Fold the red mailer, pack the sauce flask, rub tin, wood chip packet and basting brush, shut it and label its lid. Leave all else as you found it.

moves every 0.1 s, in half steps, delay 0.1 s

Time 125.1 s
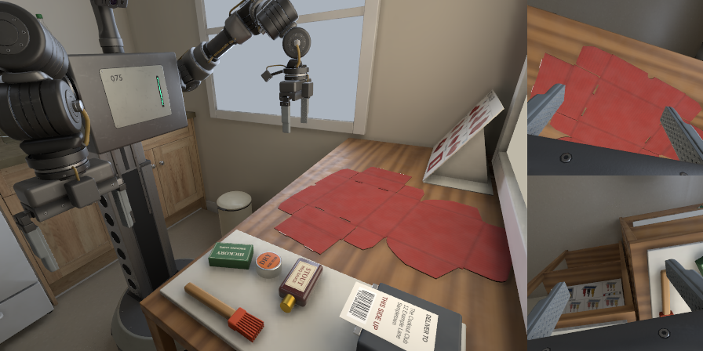C525 R427569336500600500552500585110e369482332 L521551439500600500552500585110e496470496

hold
B500500502
B501500508
B502500517
B504500526
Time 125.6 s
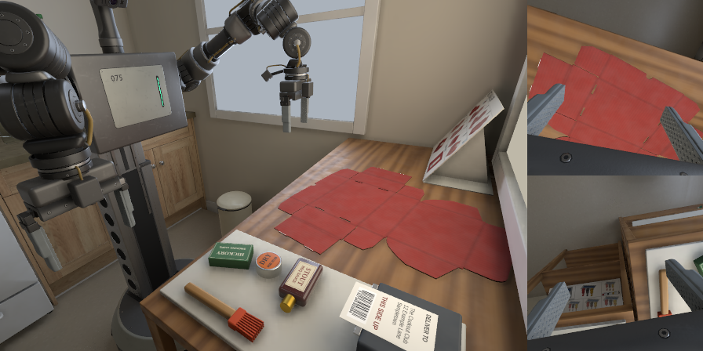C525 R429569336500600500551500586110e370482332 L522550441500600500551500586110e496470497

R504500502 L502502503 B505500534
L503500505 B506500541
R504500502 L502500503 B506500548
B507500556
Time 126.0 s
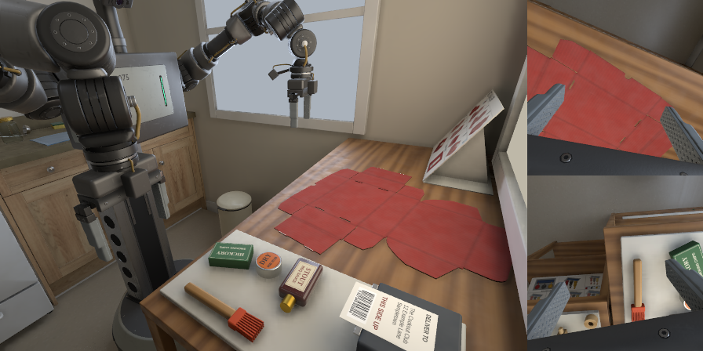C525 R446569342500600500542500591110e385482332 L528551456500600500542500591110e496470507

B508500562
R501498502 B510501568
L502500503 B510501573
B510501577
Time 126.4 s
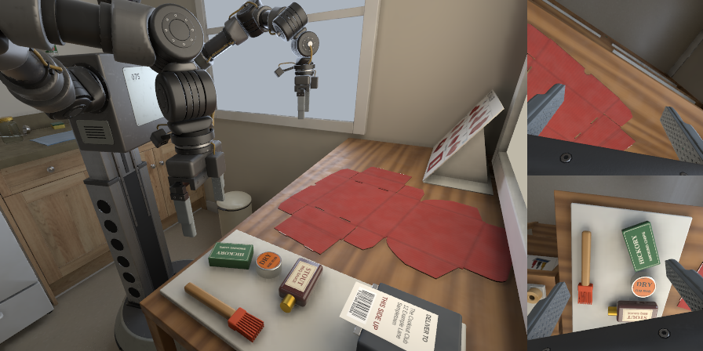C525 R478569359500600500522500598110e424482337 L534550487500600500522500598110e492470533

B511501580
R498498504 L497498502 B512501584
B512501585
R501500502 B512501587
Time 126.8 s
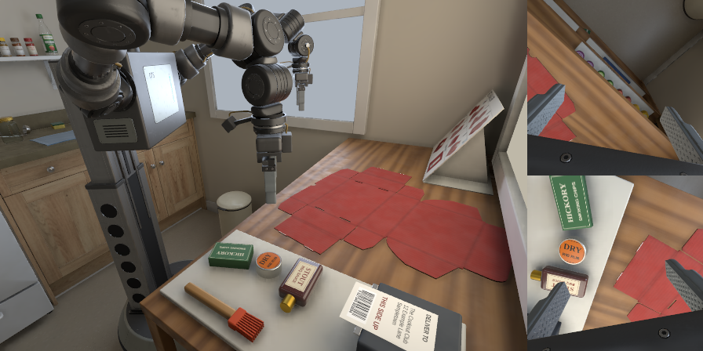C525 R505569382500600500501500600110e452482347 L533550519500600500501500600110e484470552

B512501587
B512501586
B511501585
B511501583
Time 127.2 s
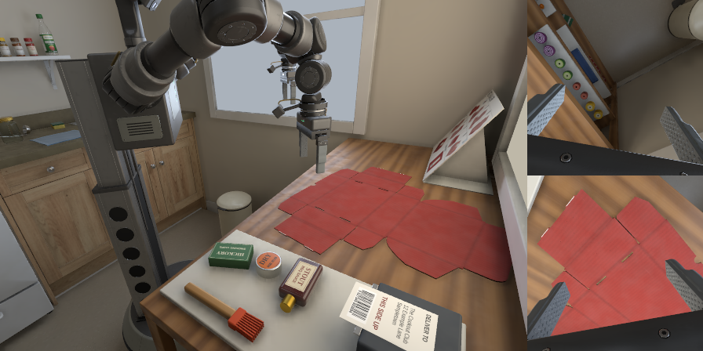C525 R531569417500600500476500597110e489482370 L524551556500600500476500597110e468470576

B511501580
B511501577
B510501573
B509501567
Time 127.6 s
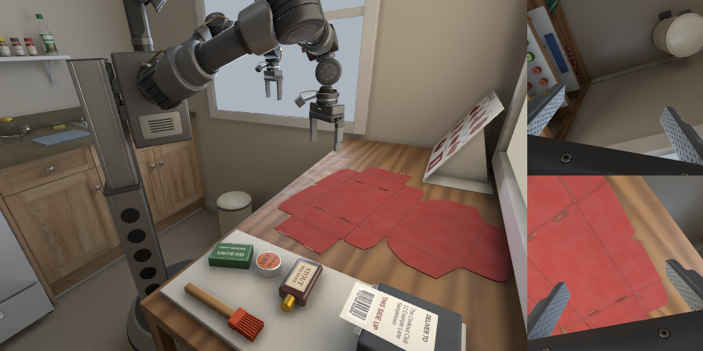C525 R547569453500600500455500589110e516482398 L508551587500600500455500589110e448470594

B508501560
R498498497 B507501555
B506501548
L501500497 B506501540
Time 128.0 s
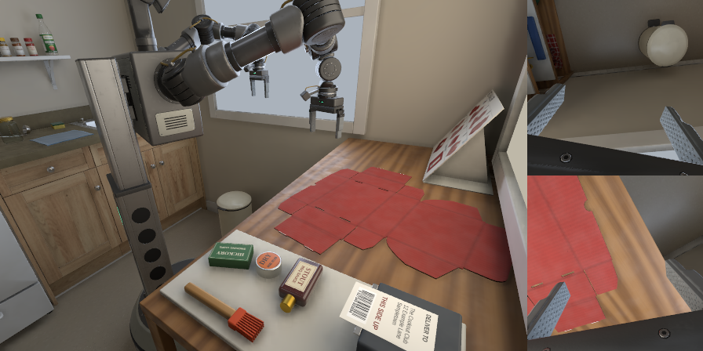C525 R552569485500600500439500579110e535482429 L489551609500600500439500579110e427470606

R501500497 B505501532
R501500497 B503501524
B502501516
R498500494 L502498496
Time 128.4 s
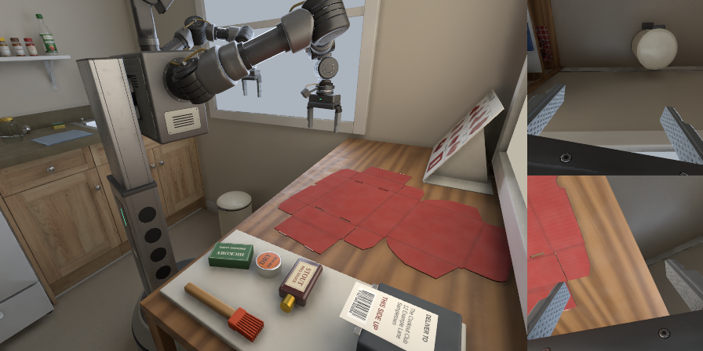C525 R553569497500600500433500574110e539482439 L481551617500600500433500575110e420470609

L502498496 B501501499
B502500491
B505500482
B507500473
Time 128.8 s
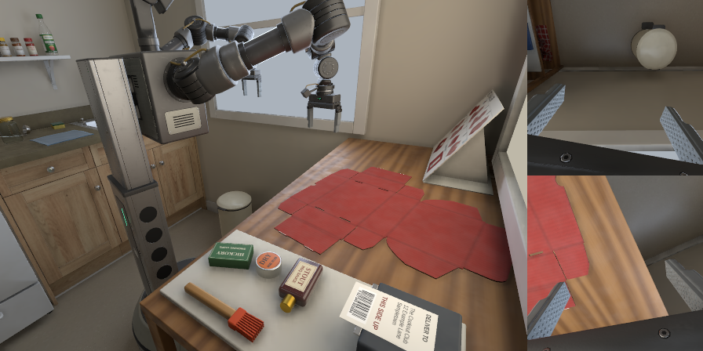C525 R554569496500600500434500575110e540482439 L483550616500600500434500575110e420470609

R502500499 B509500465
L503500498 B511500458
B514500451
B516500443
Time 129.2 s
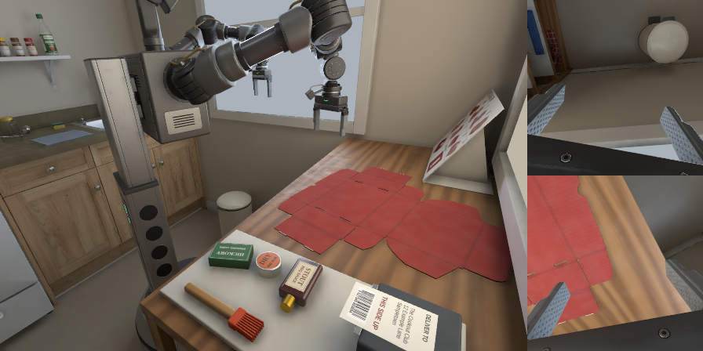C525 R557569482500600500442500581110e538482429 L499551609500600500442500581110e434470608

B517499437
R501500497 L502500499 B519499430
B521499425
B522499421
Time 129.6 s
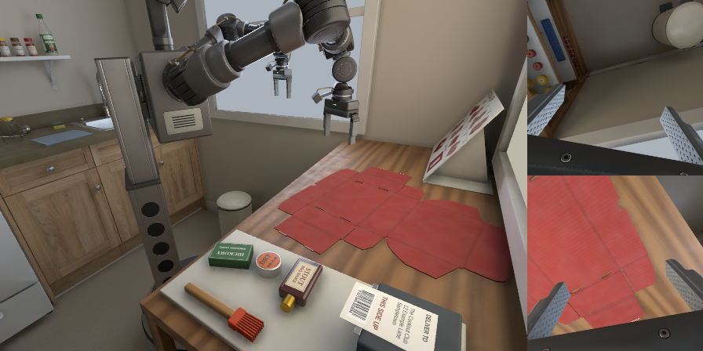C525 R560569454500600500459500591110e529482404 L528551591500600500459500591110e467470602

B523498416
B523498412
B524498409
L501500497 B525498409
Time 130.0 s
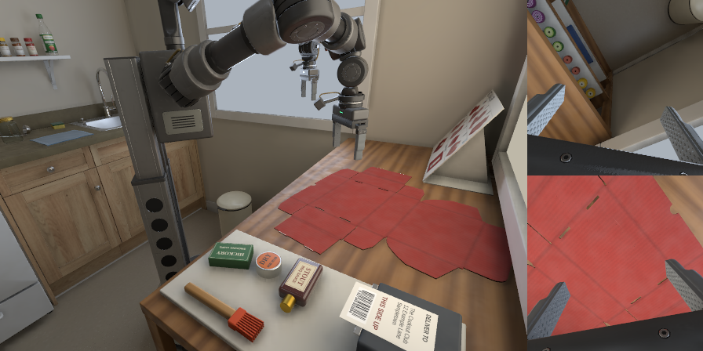C525 R556569426500600500479500598110e518482386 L554551566500600500479500598110e492470592

B525498409
B525498407
B525498408
R497500499 L497498499 B525498410
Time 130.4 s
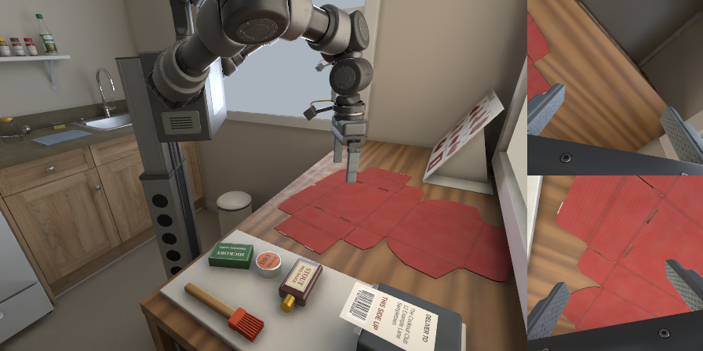C525 R544569394500600500504500600110e497482364 L577551529500600500504500600110e524470570

B524498413
B523498417
B522498421
B521498425
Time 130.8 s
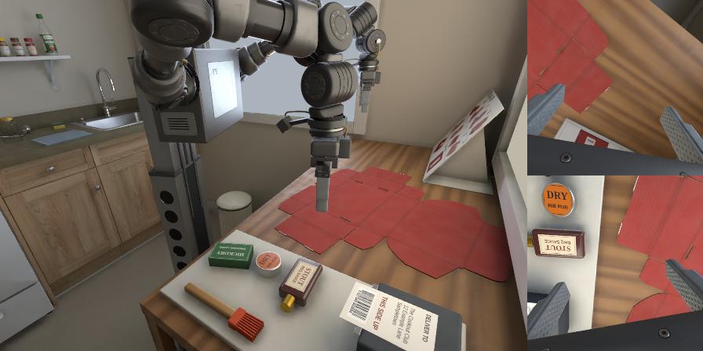C525 R526569366500600500528500596110e473482349 L590551490500600500528500596110e548470542

B519498431
L498498501 B518498438
B516498445
R502498503 B514499452
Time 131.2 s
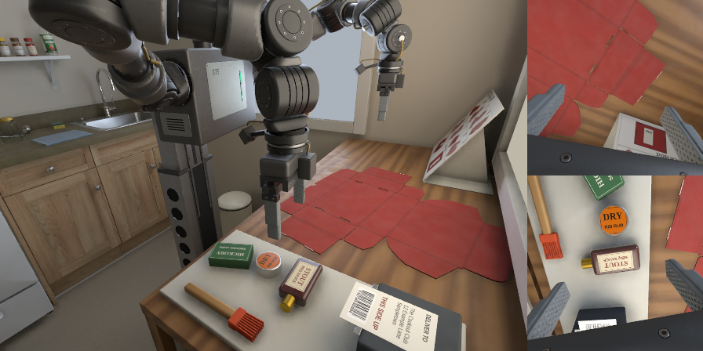C525 R506569348500600500546500589110e450482341 L593551457500600500546500589110e563470515

L500500504 B511499460
B509499468
B508499474
B505499482
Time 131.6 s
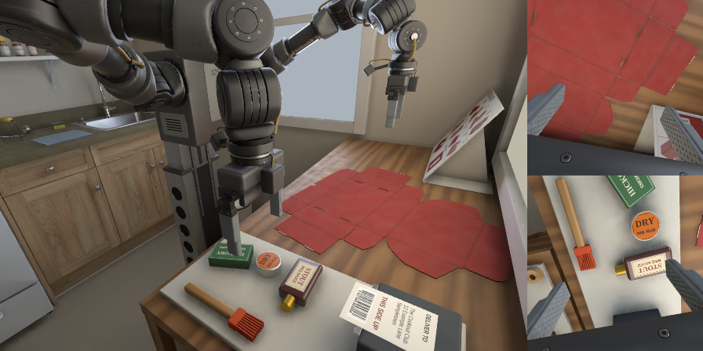C525 R493569339500600500556500583110e434482338 L592551437500600500556500583110e570470495

R503500501 L502500503 B503499491
hold
hold
hold
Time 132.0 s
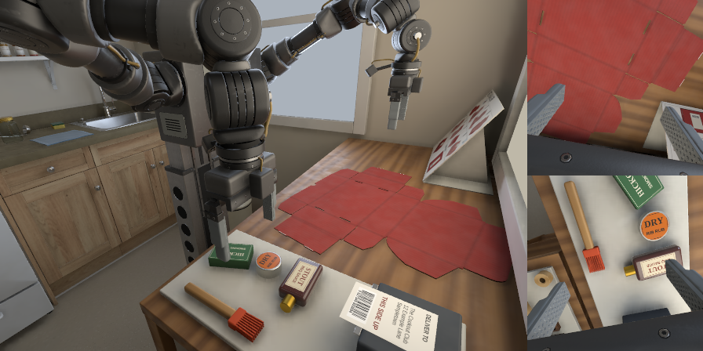C525 R491569338500600500558500582110e433482338 L592551435500600500558500582110e571470493

hold
hold
R527504528498478504460 L510512512502528496460 B500500500
R557506556494456506460 L523526525505556492460
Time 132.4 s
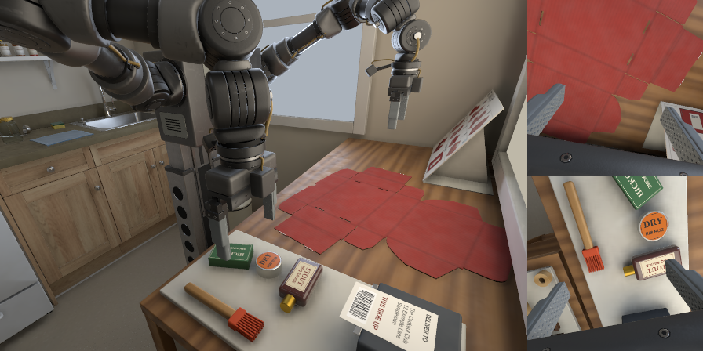C525 R491569338500600500557500582110e433482338 L592551435500600500558500581110e571470493

R576506575494442509460 L533534536505570490460
R576506578495442510460e605480538 L536536538506570491460
R573506574496444509460e604480545 L533532536509570492460e512506519
R568506570496444509460 L528530532509572492460e515512516
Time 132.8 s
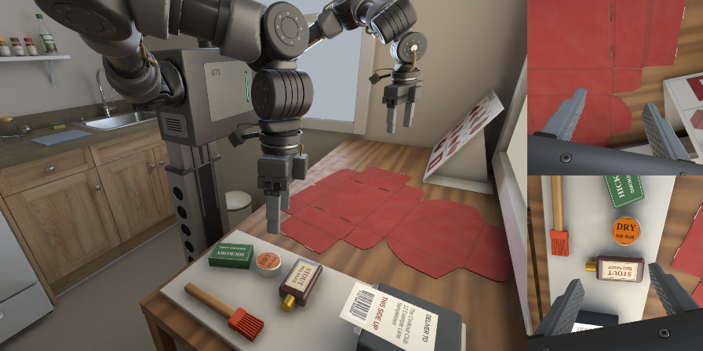C525 R508571354494600495517506598060e456478346 L599558443508600503591492540050e573471497

R568506570498444511460 L527530531511572491460e520518520
R572506573498442511460 L530534533512570492464e518518517
R573508574499444513469 L533534536515570493500e519522519
R572508573500444512500 L531534534515570493500e518522517
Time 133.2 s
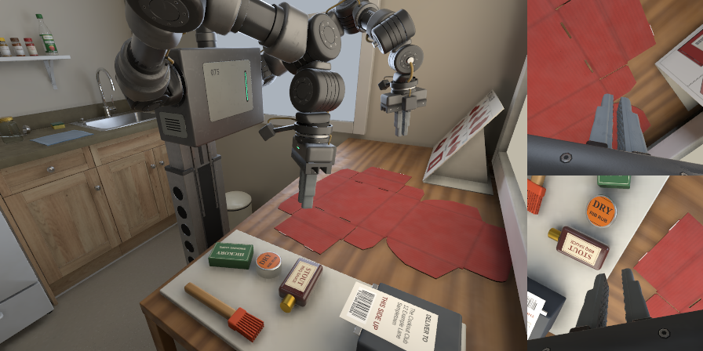C525 R522572368489599490477508597003e476477359 L605565449515599505599485491000e577474501

R571506571501444513500 L529530531516570492500e519524519
R571506571501444513500 L528530532517570494500
R571506571500446514500 L528530532518570495500e514520515
R567506569501448513500 L528530532518566495500e515522516
